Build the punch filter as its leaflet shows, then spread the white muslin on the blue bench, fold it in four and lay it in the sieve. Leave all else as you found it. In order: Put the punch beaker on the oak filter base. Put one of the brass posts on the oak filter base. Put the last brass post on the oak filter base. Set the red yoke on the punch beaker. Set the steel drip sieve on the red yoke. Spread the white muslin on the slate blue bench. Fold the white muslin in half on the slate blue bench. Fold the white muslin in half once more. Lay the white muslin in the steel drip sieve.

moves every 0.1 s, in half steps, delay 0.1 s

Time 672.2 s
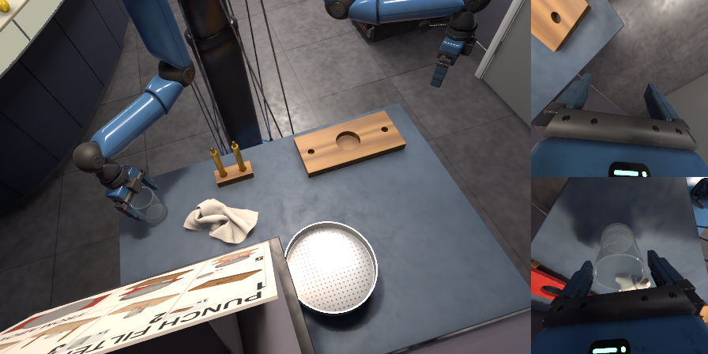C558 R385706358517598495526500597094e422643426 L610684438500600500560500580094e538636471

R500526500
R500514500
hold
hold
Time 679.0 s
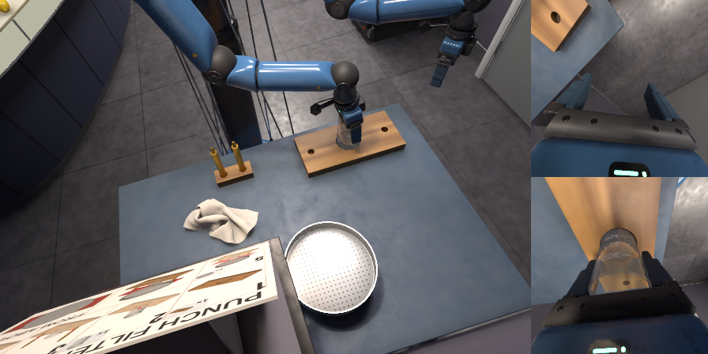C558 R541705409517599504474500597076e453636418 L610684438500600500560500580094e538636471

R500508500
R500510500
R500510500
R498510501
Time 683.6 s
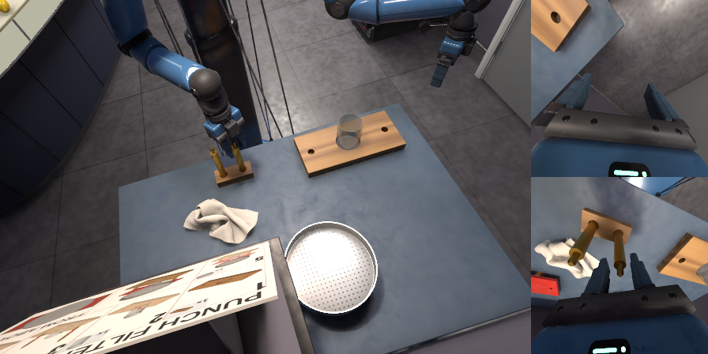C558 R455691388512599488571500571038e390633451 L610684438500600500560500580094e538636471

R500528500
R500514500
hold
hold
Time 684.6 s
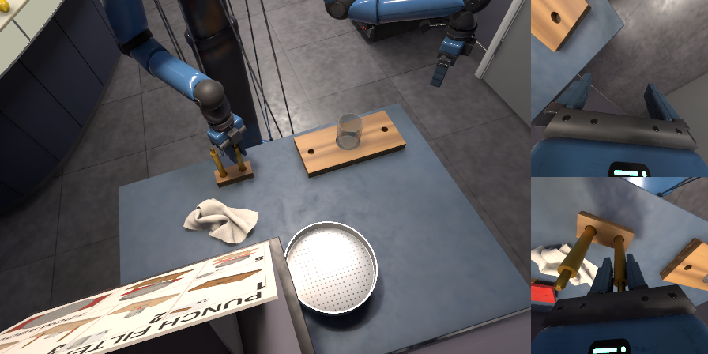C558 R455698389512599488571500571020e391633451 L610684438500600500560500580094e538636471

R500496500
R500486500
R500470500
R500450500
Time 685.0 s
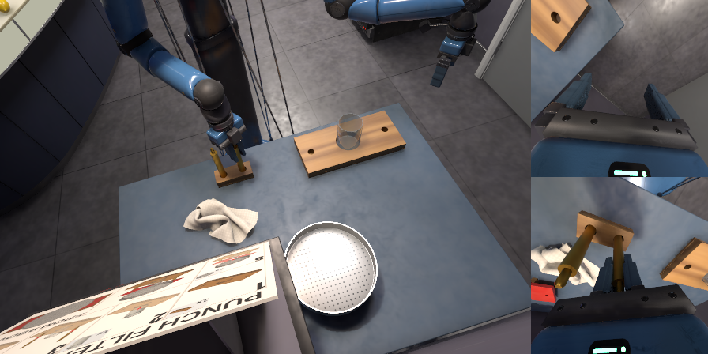C558 R455697388512598488571500571019e391633451 L610684438500600500560500580094e538636471

R500436500
R500444500
R500462500
R500482500
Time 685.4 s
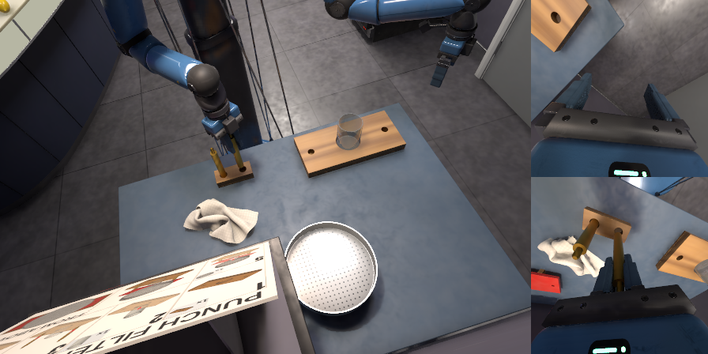C558 R455685388512598488571500571019e391633451 L610684438500600500560500580094e538636471

hold
hold
R512488496500498500500
R529476491
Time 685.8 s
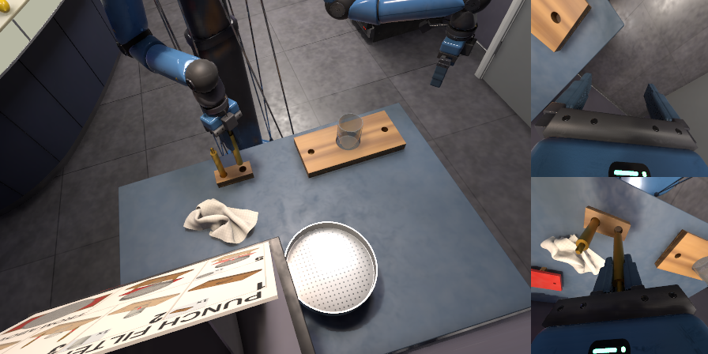C558 R455683388512599488571500571019e391633451 L610684438500600500560500580094e538636471

R558468482499496498500
R587466476498492496500
R608466473498490496500
R616468476498490496500
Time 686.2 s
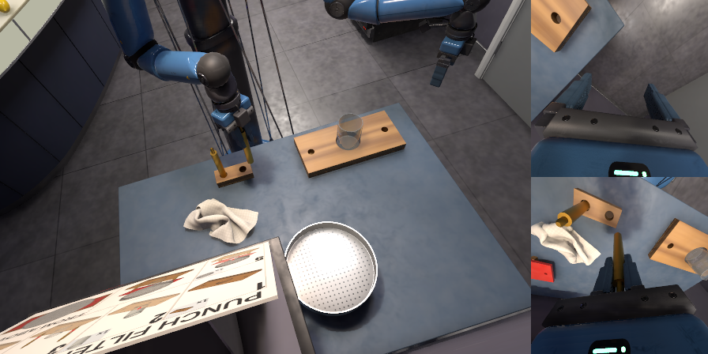C558 R467677385514598487568500573019e398638440 L610684438500600500560500580094e538636471

R619470481500488496500
R620474487500488496500
R621480493498486496500
R623484500498484496500
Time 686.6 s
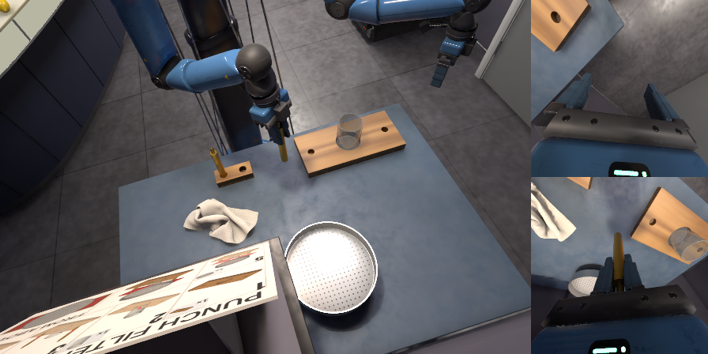C558 R490672381516598487563500578019e418643424 L610684438500600500560500580094e538636471

R623490504500484496500
R622494511501482497500
R622500520499480498500
R620506528499478498500
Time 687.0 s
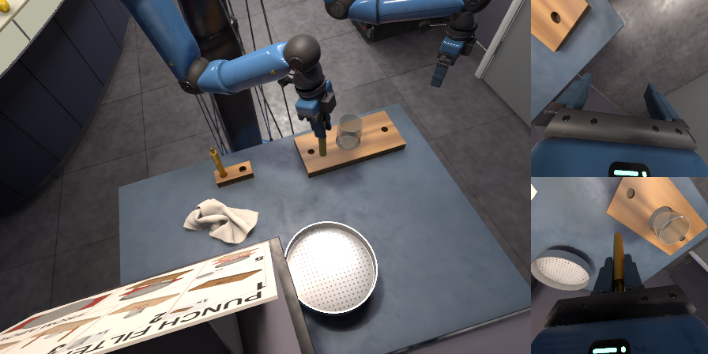C558 R520669382519598489551499586019e439640415 L610684438500600500560500580094e538636471

R614514538502476499500
R609520546502476499500
R603528556500474500500
R597534566499472503500
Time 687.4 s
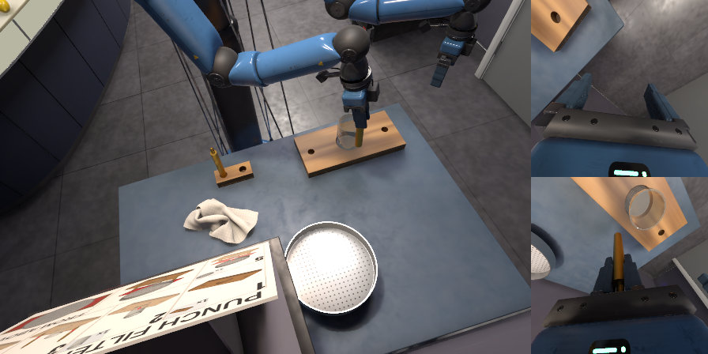C558 R546672390521598493536499593019e458634413 L610684438500600500560500580094e538636471

R587542576499470503500
R573548581502470504500
R555550577502472504500
R538544566501476502500
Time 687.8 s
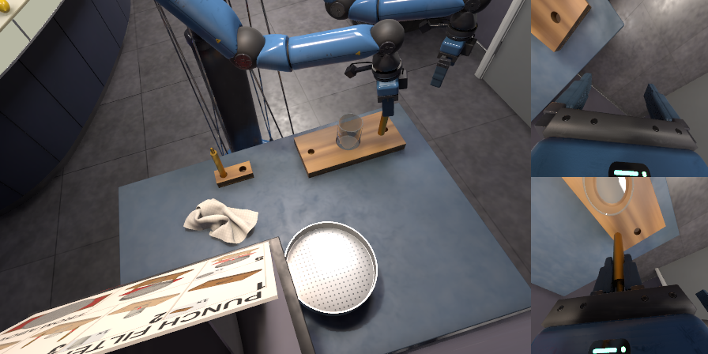C558 R565681406518598497515500599019e475624416 L610684438500600500560500580094e538636471

R520534546500482500500
R508524527500488500500
R501512511
R499504503502498499500
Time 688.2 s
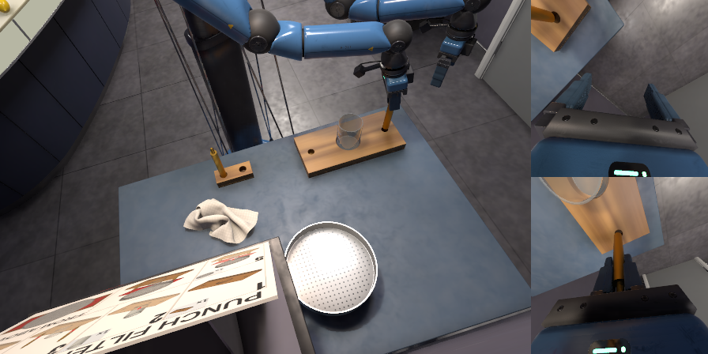C558 R571689417517599500501500600019e482618420 L610684438500600500560500580094e538636471

hold
R497500499
hold
hold
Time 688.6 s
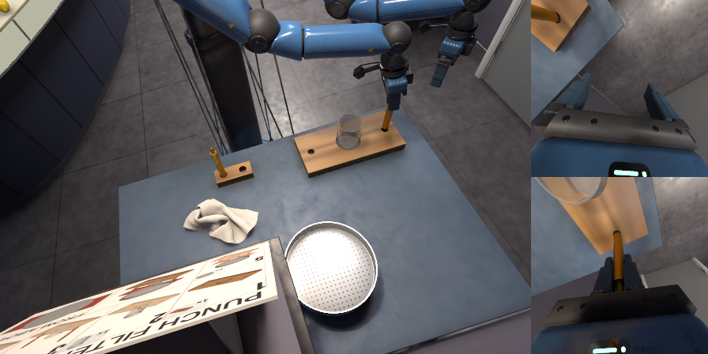C558 R571689417518598501500499600019e482618420 L610684438500600500560500580094e538636471

hold
R499502498
R501506497498500501500
R501508497
R500510500
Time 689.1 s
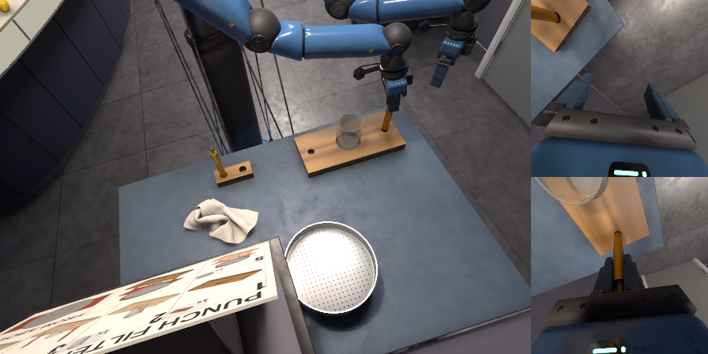C558 R571690417517599500500500600019e483618420 L610684438500600500560500580094e538636471

R498510501
R500508500
R500510500
R500510500
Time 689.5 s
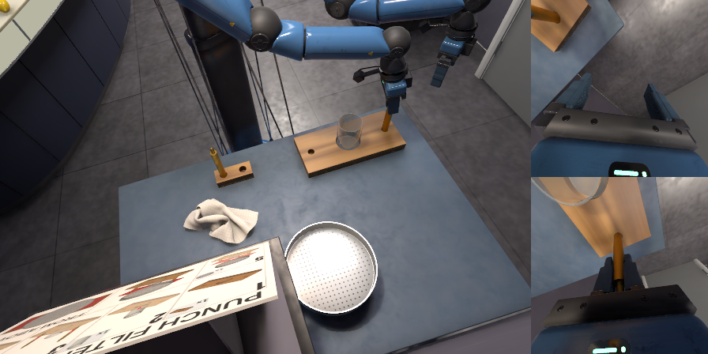C558 R571693417517599500500500600019e483617420 L610684438500600500560500580094e538636471

R500508500
R498510501
R500510500
R500510500
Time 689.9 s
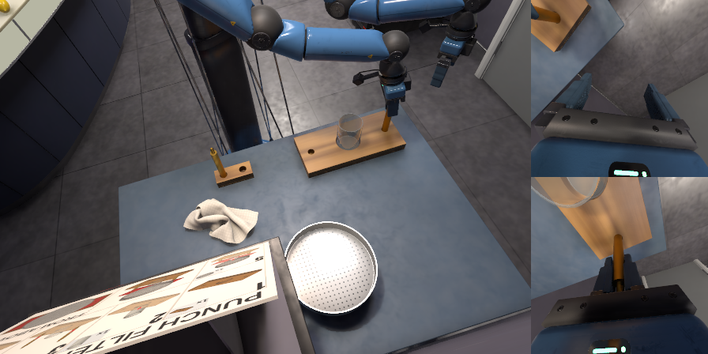C558 R571696417517599500500500600019e484616420 L610684438500600500560500580094e538636471

R499508498
R497508499
hold
hold
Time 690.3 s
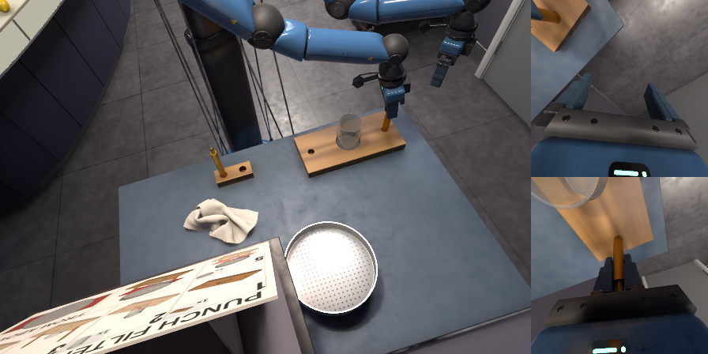C558 R571697416517598500500500600019e485615420 L610684438500600500560500580094e538636471

hold
R498502501500500500515
hold
hold
R500500500
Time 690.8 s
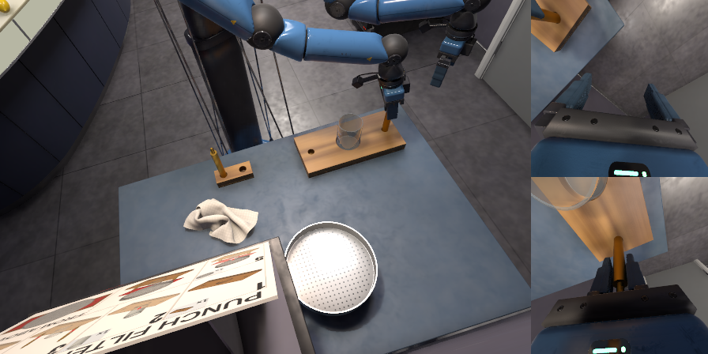C558 R571698416517598500500500600033e485615420 L610684438500600500560500580094e538636471

hold
R500486500
R500470500
R500444500
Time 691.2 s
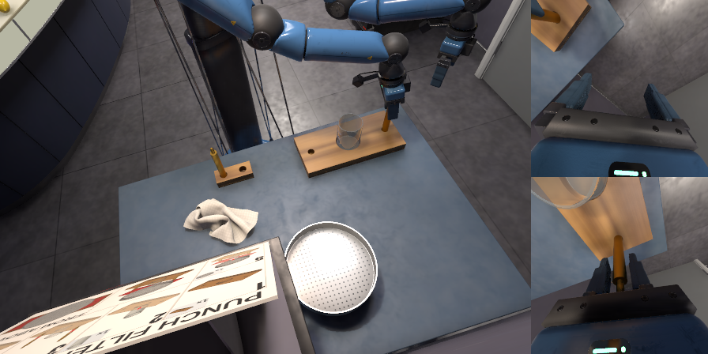C558 R571696416517598500500500600034e484616420 L610684438500600500560500580094e538636471

R500420500
R492424498501504502500
R479444495499508503504
R452464487498518501500
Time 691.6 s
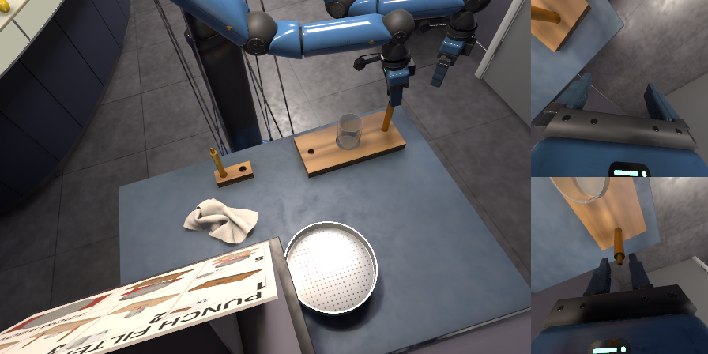C558 R570681416517599500502500600034e481619420 L610684438500600500560500580094e538636471

R419478480500526500500
R395486475501530502500
R383488472501532502500
R379490470499532503500
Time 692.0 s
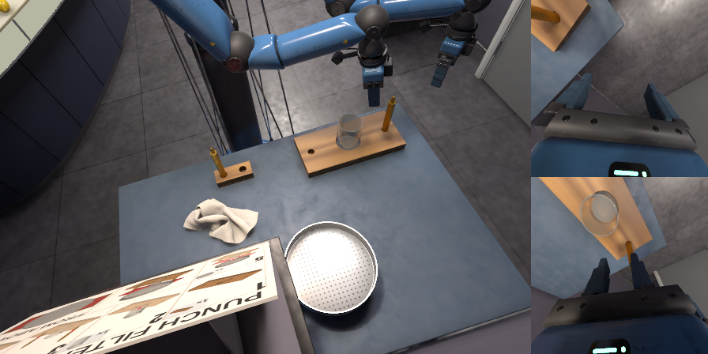C558 R552675412517599497521500598038e466630420 L610684438500600500560500580094e538636471

R379492470499532503500
R382494471499530503500
R382494471499530503500
R379494470500532500500
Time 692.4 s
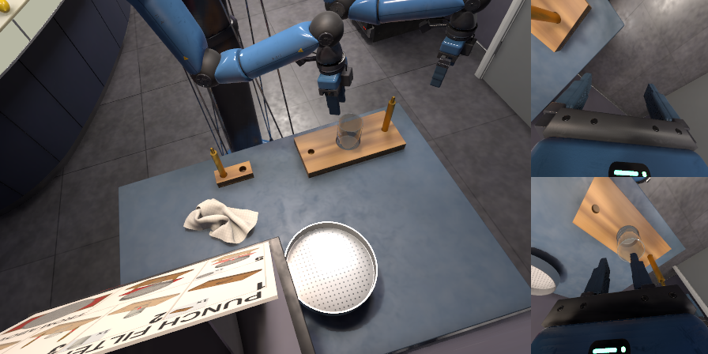C558 R526673405515599493543500590038e445639420 L610684438500600500560500580094e538636471

R377496471500532500500
R377498471499532503500
R379498470499532503500
R379500470498532501500
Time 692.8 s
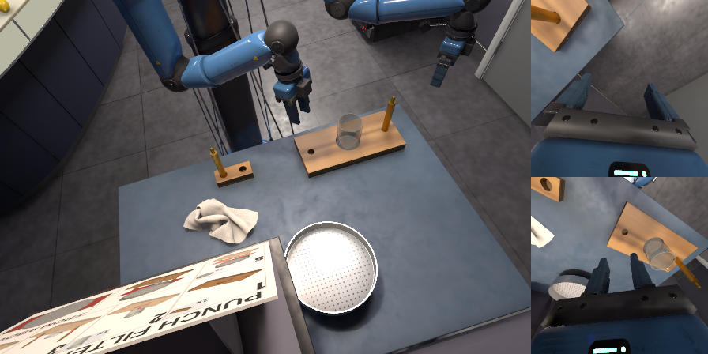C558 R500672399513599490563500578038e422643422 L610684438500600500560500580094e538636471

R380500472498532501500
R380500472498532501500
R380502472500532500500
R380504472500534500500
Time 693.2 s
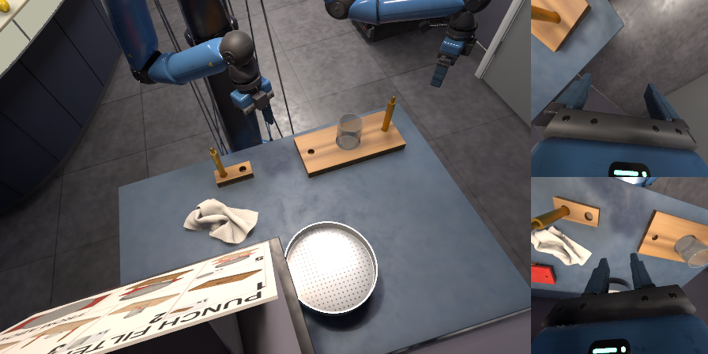C558 R473672392510599487580500561038e401641431 L610684438500600500560500580094e538636471

R380506472498534501500
R385512472498534501500
R393516474498534501500
R420518482499528503500
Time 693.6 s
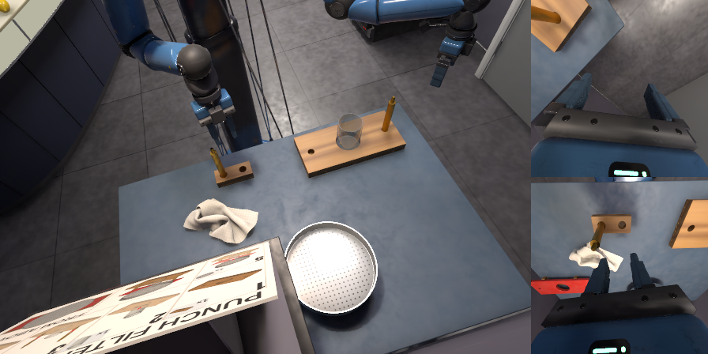C558 R448674386507599485592499539038e392634451 L610684438500600500560500580094e538636471

R453518489499520503500
R478514494498512501500
hold
hold
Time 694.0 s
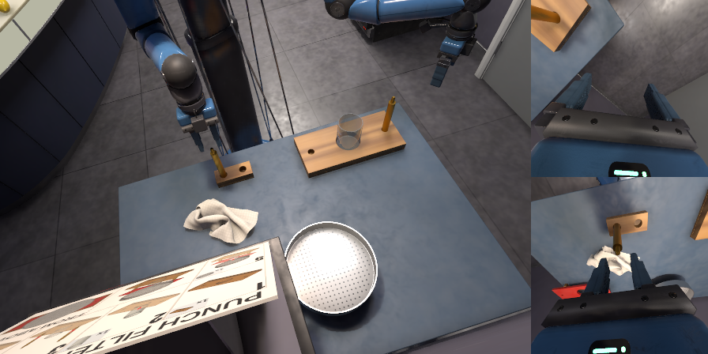C558 R439677384505599483596500526038e397631463 L610684438500600500560500580094e538636471

hold
hold
hold
R498516501
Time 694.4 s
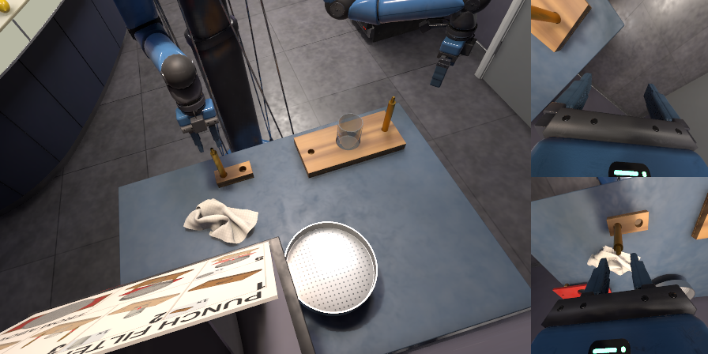C558 R439677384504598483596500526038e397630463 L610684438500600500560500580094e538636471

R497536499
R497554499
R498564501
R500562500
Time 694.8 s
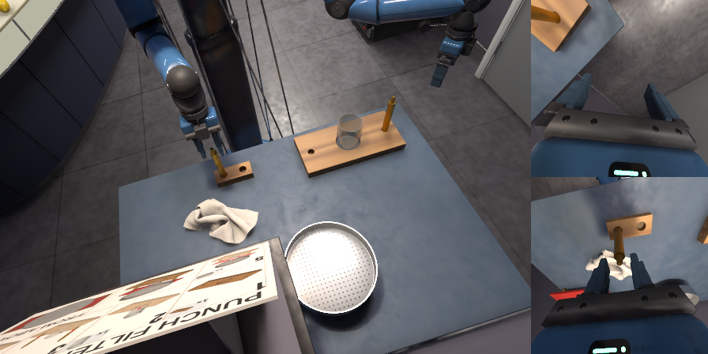C558 R439686384504599483596500526038e397630464 L610684438500600500560500580094e538636471

R500554500
R500542500
R500530500
R500514500
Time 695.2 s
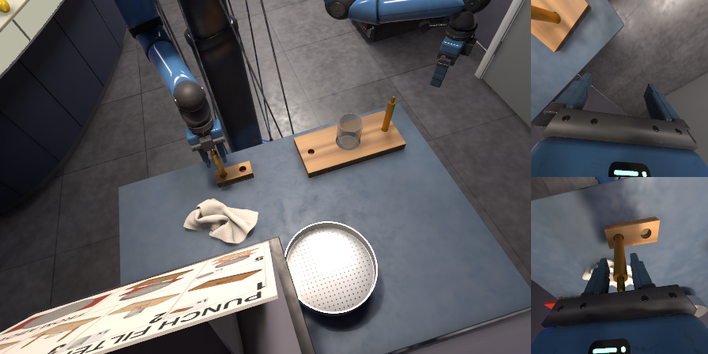C558 R439697384504599483596500526038e397630463 L610684438500600500560500580094e538636471

hold
hold
R498500501500502500471
hold
R500500500
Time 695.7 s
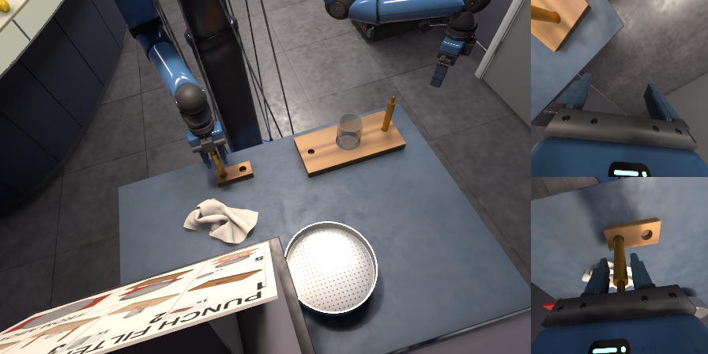C558 R438698384504598483597500526038e397630463 L610684438500600500560500580094e538636471

hold
hold
hold
R500492500
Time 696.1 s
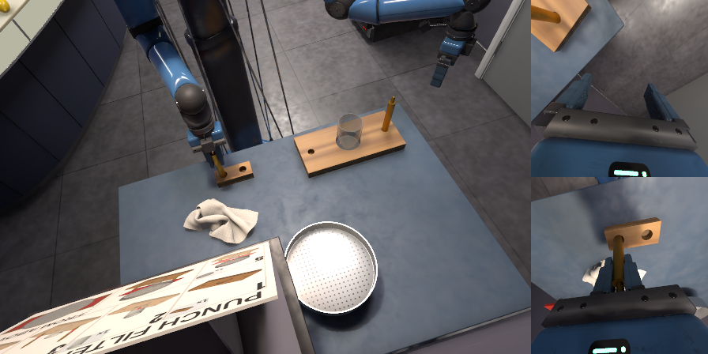C558 R438698384504598483597500525019e397630463 L610684438500600500560500580094e538636471

R500480500
R500460500
R500440500
R500438500
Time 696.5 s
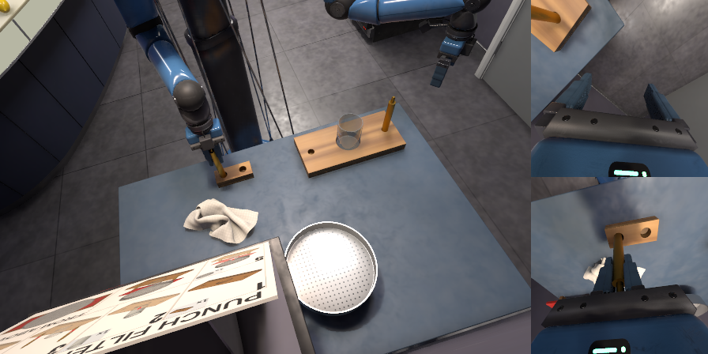C558 R438694384504598483597500525019e397630464 L610684438500600500560500580094e538636471

R500452500
R500472500
hold
R502498499
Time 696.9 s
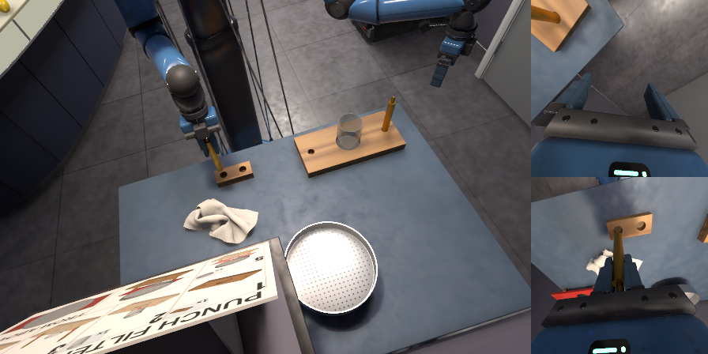C558 R438683384504598483597500525019e397630464 L610684438500600500560500580094e538636471

hold
R500498500
R506496503500496500500
R517492507500492500500
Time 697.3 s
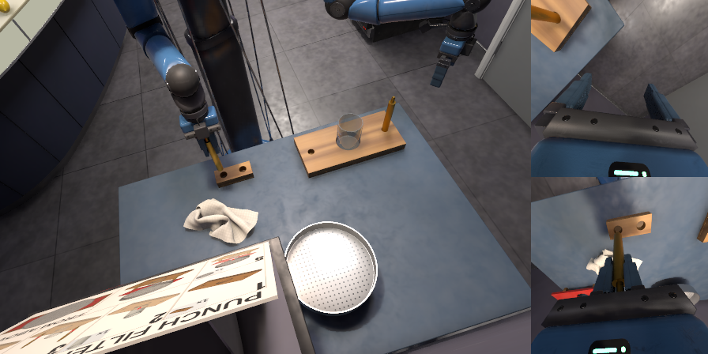C558 R439683384504598483597500525019e397630463 L610684438500600500560500580094e538636471

R541486512501484502500
R570480519501478502500
R593480525503472501500
R606484527503470501500
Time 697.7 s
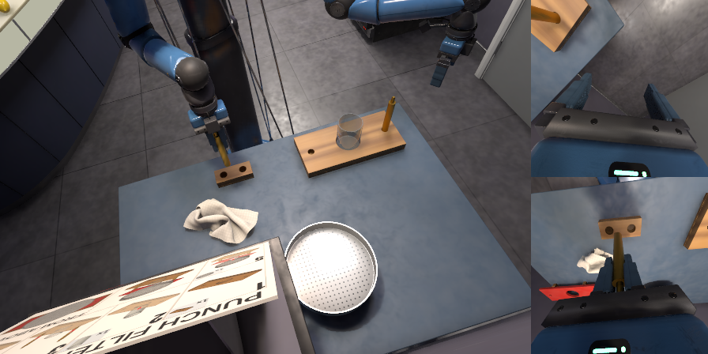C558 R448680387505599484593501536019e390632454 L610684438500600500560500580094e538636471

R613490528502468499500
R615496528502468499500
R616504526502468499500
R615510524502466499500
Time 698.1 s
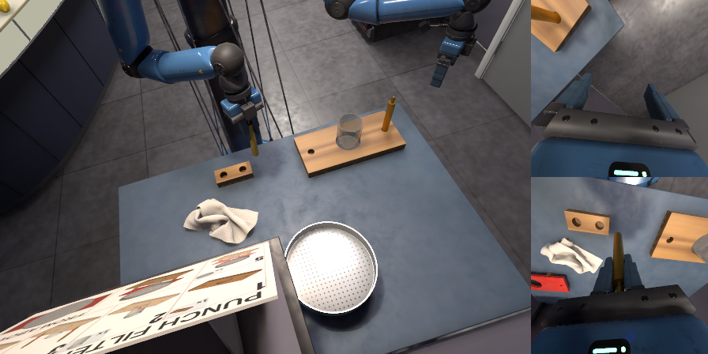C558 R471678393508599486582502557019e396639434 L610684438500600500560500580094e538636471

R613518523502466499500
R612526521501466497500
R600530516501468497500
R582532513501472497500
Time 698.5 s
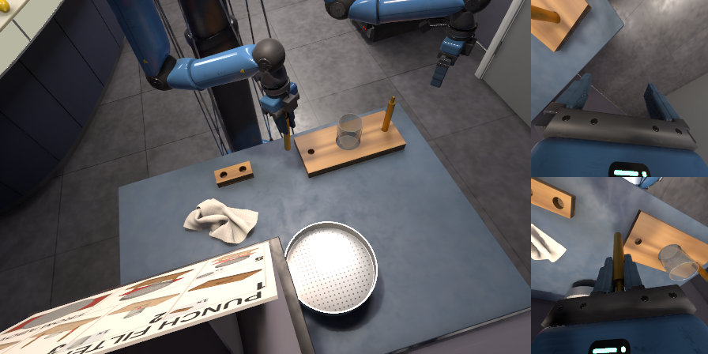C558 R496683398511599489565501576019e414643424 L610684438500600500560500580094e538636471

R558530507501478497500
R534524504501484497500
R514514501501490497500
R504504500
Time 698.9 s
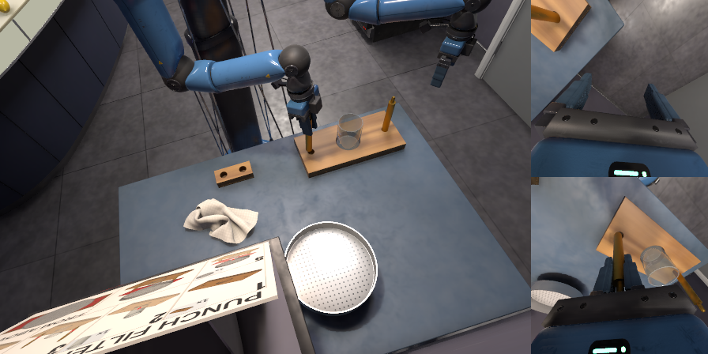C558 R510689400514599491551500586019e424643422 L610684438500600500560500580094e538636471

hold
hold
hold
hold
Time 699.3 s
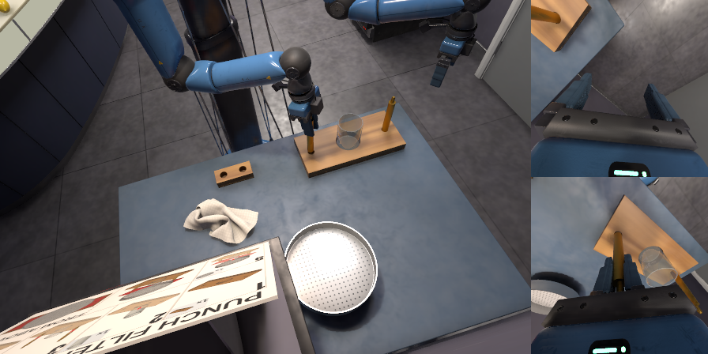C558 R510690400515599492550500587019e424643422 L610684438500600500560500580094e538636471

hold
hold
R500500500
R500504500
R502508499
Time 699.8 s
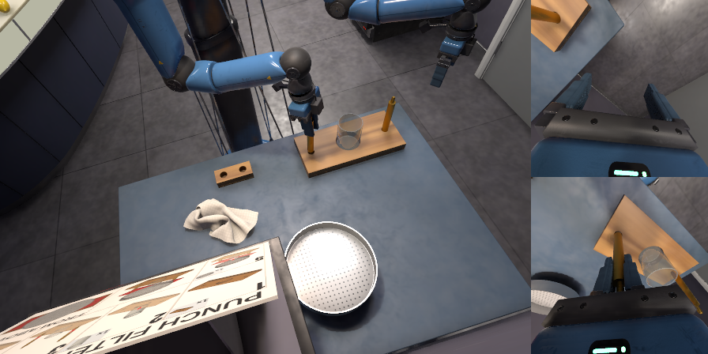C558 R511690400515599492550500587019e425643422 L610684438500600500560500580094e538636471

R500510500
R500508500
R500508500
R500510500
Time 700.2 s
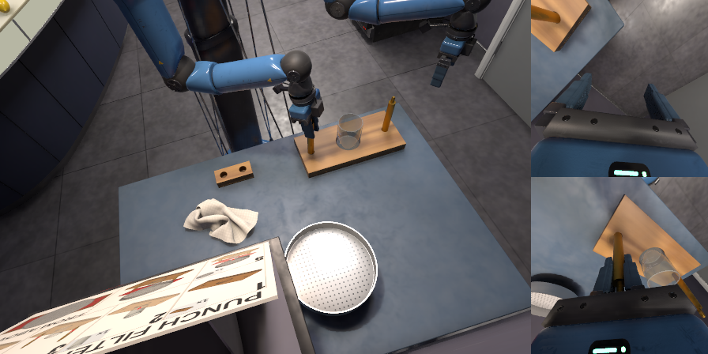C558 R511692400515599492550500587019e424643422 L610684438500600500560500580094e538636471

R498510501
R498510501
R500510500
R500510500
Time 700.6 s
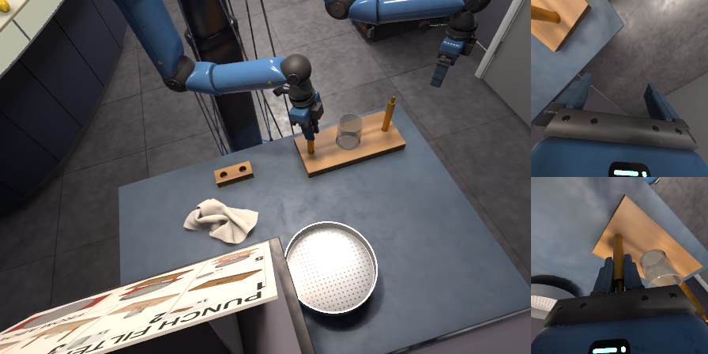C558 R511695400515598491550500587019e424643422 L610684438500600500560500580094e538636471

R500510500
R500510500
R500508500
hold
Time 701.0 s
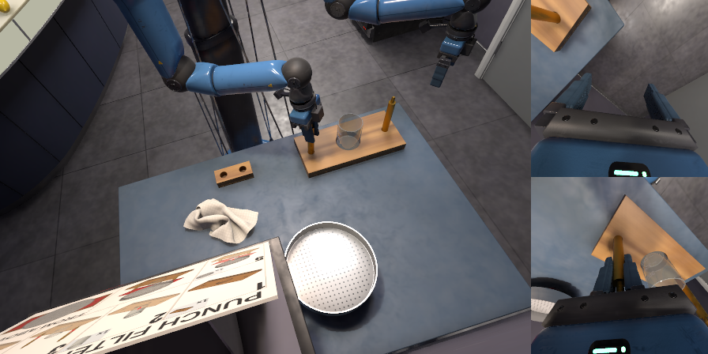C558 R511697400515599492550500587019e424643422 L610684438500600500560500580094e538636471

hold
R498502501500500500515
hold
hold
hold
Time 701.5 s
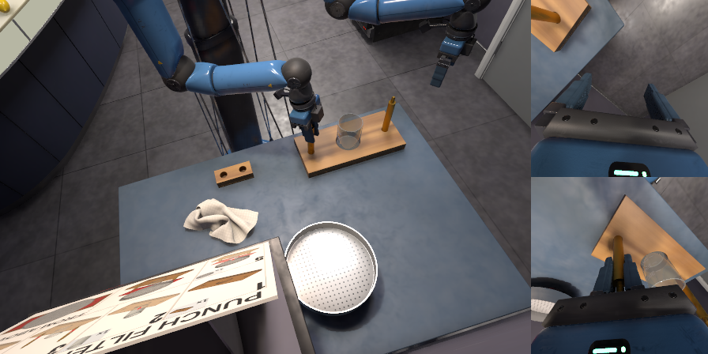C558 R511697400515598491550500587024e424643422 L610684438500600500560500580094e538636471

hold
hold
R500494500
R500478500
R500454500
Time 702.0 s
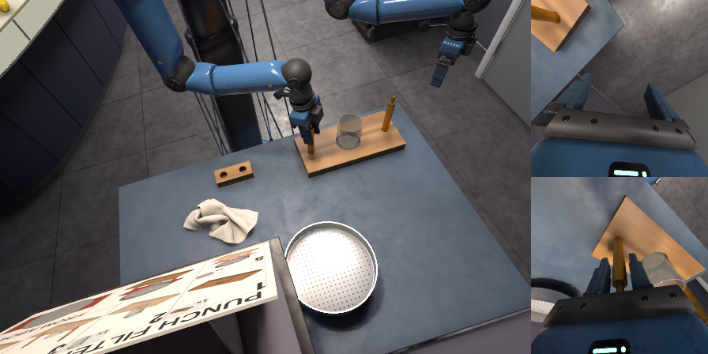C558 R511697400515599492550500587034e424643422 L610684438500600500560500580094e538636471

R500424500
R496412497500504500500
R486422487501518502500
R467442468502534504512
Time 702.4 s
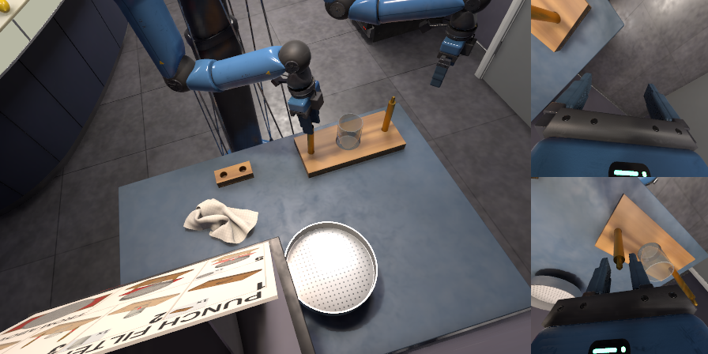C558 R510683400515598491551500586034e425643422 L610684438500600500560500580094e538636471

R438464440502550504500
R417484422502558504500
R407498416504558503500
R404508415504556503500
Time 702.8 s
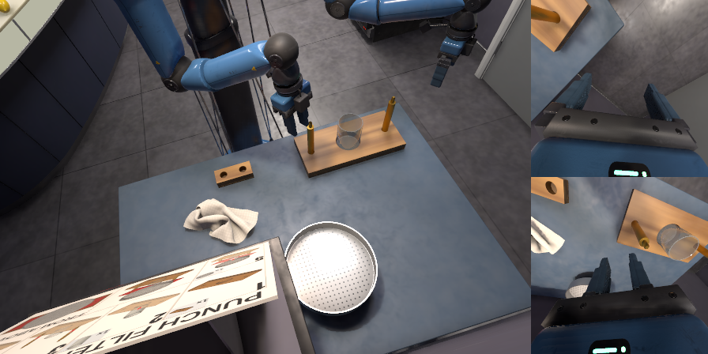C558 R498674388510599489577500564034e422643422 L610684438500600500560500580094e538636471

R405514417502554504500
R406516419501554502500
R406520419501552502500
R406524419501550502500
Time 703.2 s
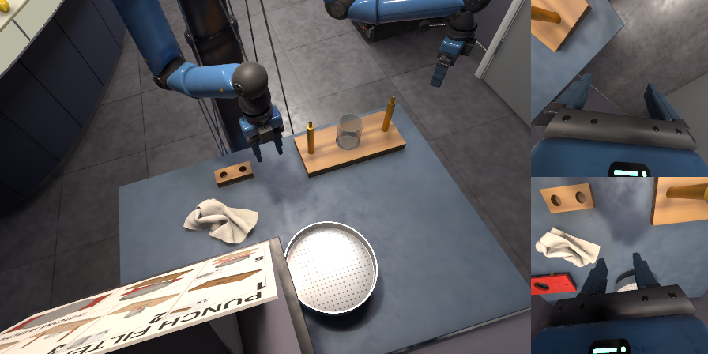C558 R478676370504599489596499528046e417643425 L610684438500600500560500580094e538636471

R405526422503550501500
R405528422503550501500
R405530422501548502500
R405530422501548502500
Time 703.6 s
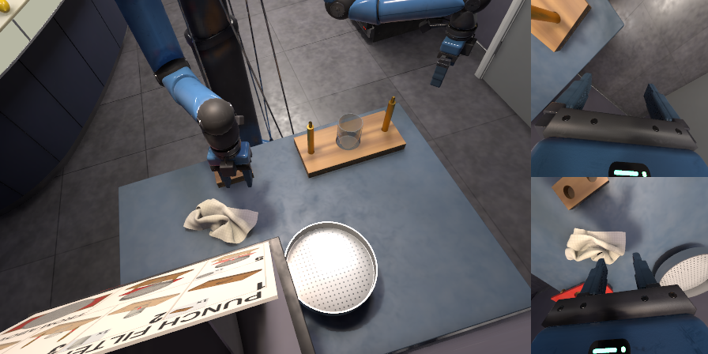C558 R457682353500600491600499490046e419643425 L610684438500600500560500580094e538636471

R404532424503548501500
R404534424503548501500
R405536426502548499500
R405538426502548499500
